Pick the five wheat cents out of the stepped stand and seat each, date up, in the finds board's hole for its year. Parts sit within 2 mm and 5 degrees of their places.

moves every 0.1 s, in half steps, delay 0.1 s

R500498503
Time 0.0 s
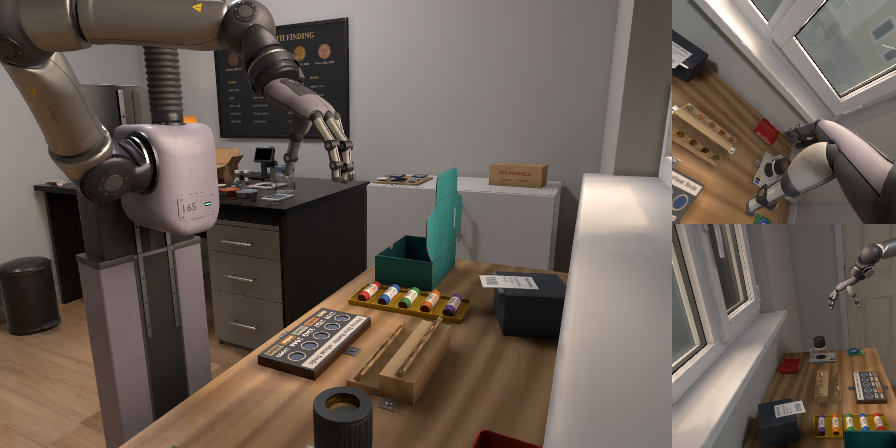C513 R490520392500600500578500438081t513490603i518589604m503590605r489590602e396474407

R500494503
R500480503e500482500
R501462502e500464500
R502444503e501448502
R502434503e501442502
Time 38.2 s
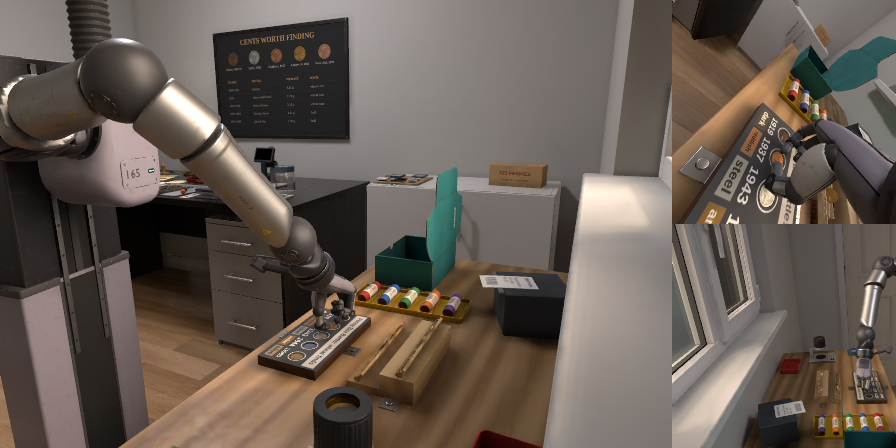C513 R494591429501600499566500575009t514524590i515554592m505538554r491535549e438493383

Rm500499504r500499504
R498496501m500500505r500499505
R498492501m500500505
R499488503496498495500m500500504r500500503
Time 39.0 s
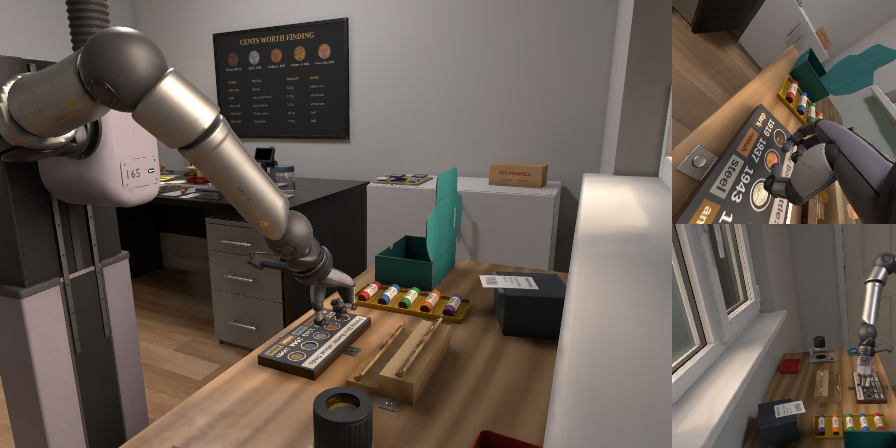C513 R495588429509599494564499577010t514524590i515555592m505537562r492534555e438488385

R540466480473488463500
R552474474472486461500
R561486469472486461500
R565498468472486461500
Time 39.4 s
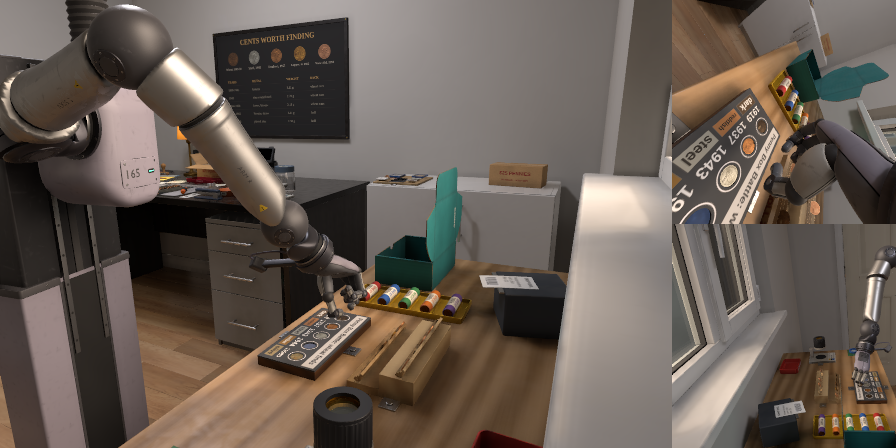C513 R502584425528594482559498581010t514524590i515555592m505537562r492534555e438484388

R564510466472488461500
R559518470472488461500
R550522473475488462500e520540515
R538522481478490465500e516540511
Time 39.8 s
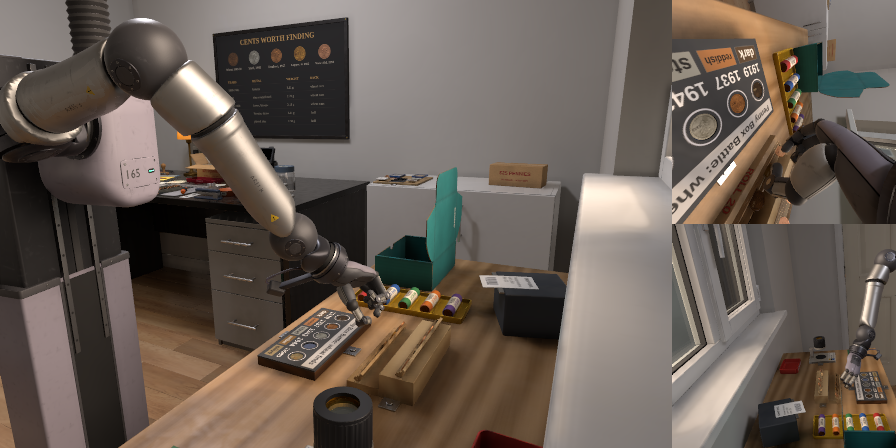C513 R513585419549583471552499585010t514524590i515555592m505537562r492534555e441487391

R527520487482492472500
R518518492487494481500
R513514494
R509510495
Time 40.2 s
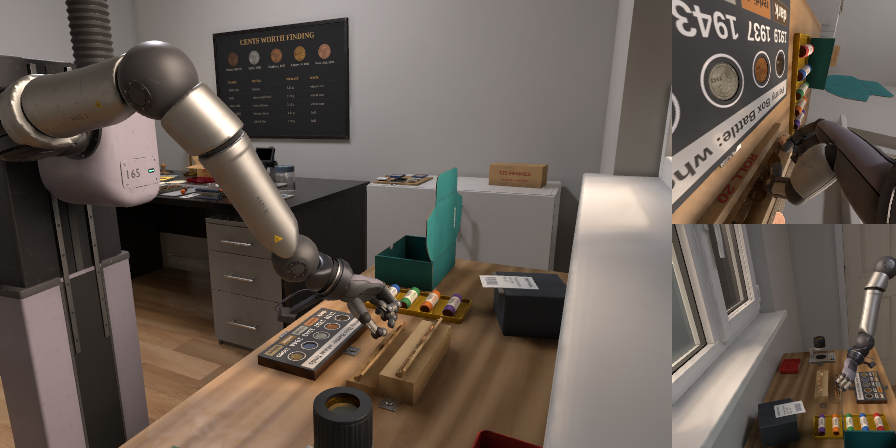C513 R518588416562571467548500588010t514524590i515555592m505537562r492534555e444493393

R507508496
hold
hold
R501500502
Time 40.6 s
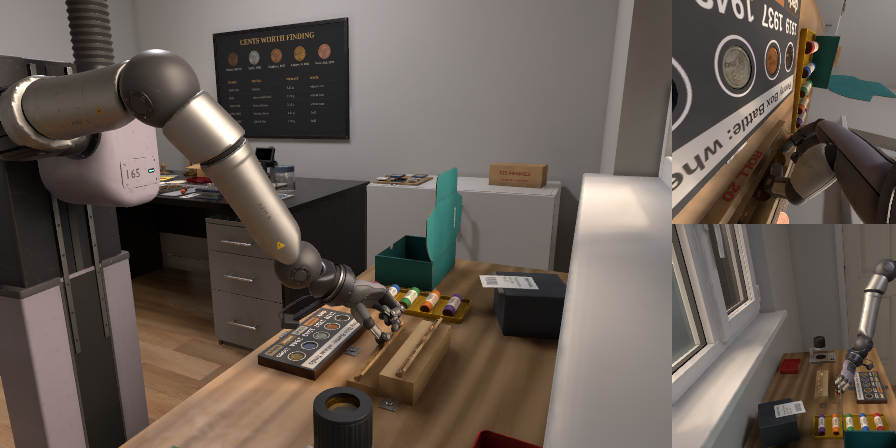C513 R519589416562571467548500588010t515523590i515555592m505537562r492534555e444495393

Ri499501500
hold
hold
Rt500505500i500495500
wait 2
Rt500499500i500499500
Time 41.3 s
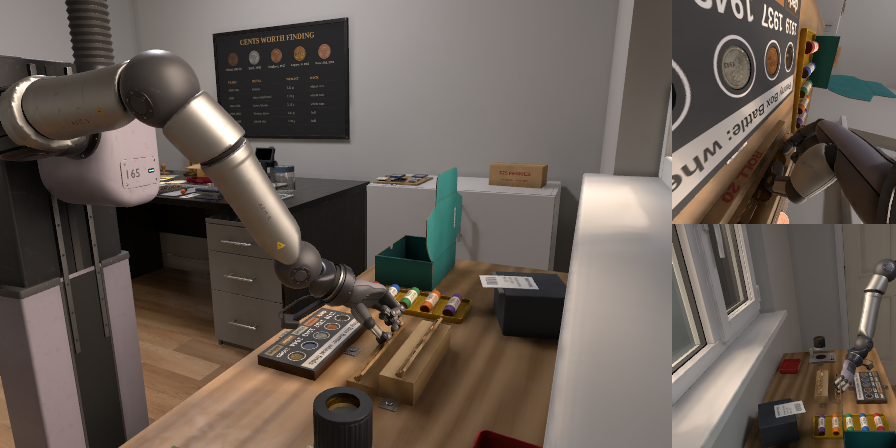C513 R519589416562571467548500588007t514526590i515553592m505537562r492534555e444495393

Rt500502498i500497498m500500499r500500499
Ri501496498m500500497r500500497
R500498500t501504498
R500496500m500500497
R502492499m500500497r500500498
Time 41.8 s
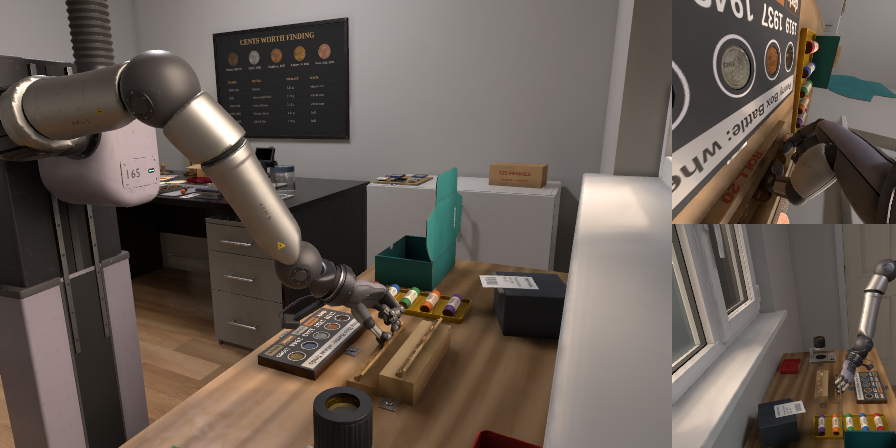C513 R519589416562571467548500588007t514525590i515552591m505537560r492534553e444495393

R502490499t500504499r500500498
R500484500501502504500
R496480499505504509500m500500498r500500498
R483476499512506517500
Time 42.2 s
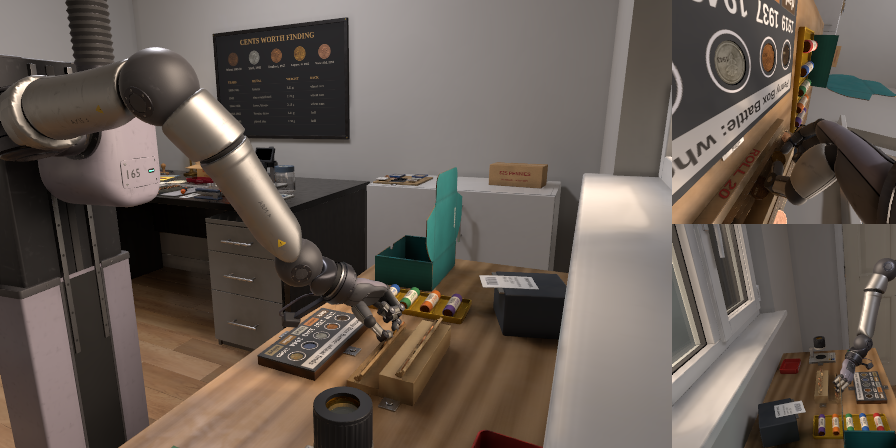C513 R519588416562571467548500588007t515525590i515552591m505537557r492534551e444494393

R466474499520510527500
R444476496524512534500m500500499r500501499
R423478492528514539500
R408486491528514539500
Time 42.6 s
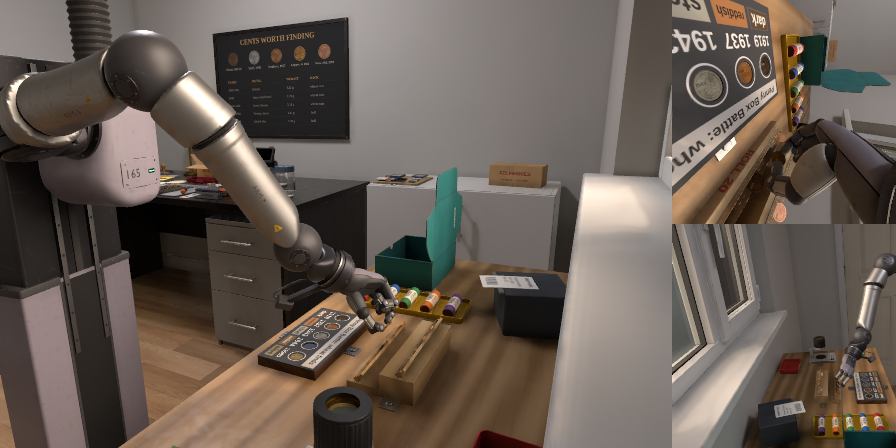C513 R515585415551581471552498585007t515526590i515552591m505537555r492534549e441489389

R399492489529514541500
R399502489529514541500
R408510489529516541500
R423518490528516539500
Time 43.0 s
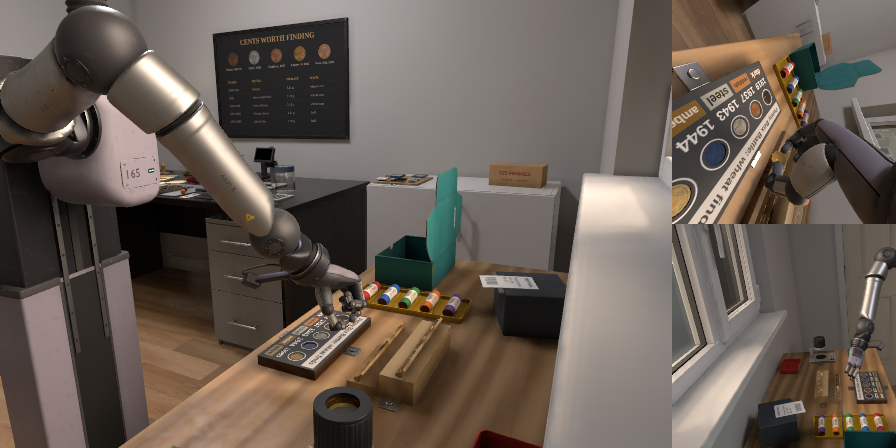C513 R499584413529594481559498581007t515526590i515552591m505537555r492535549e433485380

R441524493527514537500
R459524497523512532500
R476520498519510525500
R489514499513506519500
